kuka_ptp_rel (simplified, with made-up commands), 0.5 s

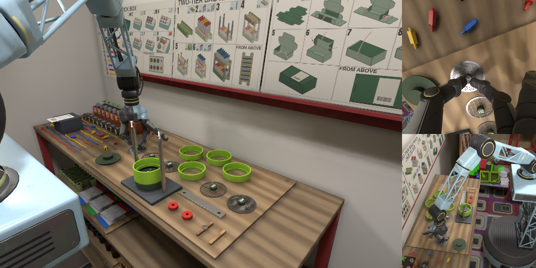R joints -34 58 8 84 -11 39 73, 653 487 824, 0 0 -100, 90 -43 0, 5, tips 0 -16 176, 30 121 160, 0 12 178, -30 123 159. Torso joints 556. Base. Camera 81 -400 1275, 69 62 -38, 66 -75 -2

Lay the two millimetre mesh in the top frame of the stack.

GRIP(0.0)
SET_thumb({thumb_x 0.0, thumb_y 8.6, thumb_z -3.3})
SET_index({index_x 0.0, index_y -2.3, index_z 2.1})
SET_middle({middle_x 0.0, middle_y -13.0, middle_z -4.6})
SET_ring({ring_x 0.0, ring_y -2.7, ring_z 1.8})
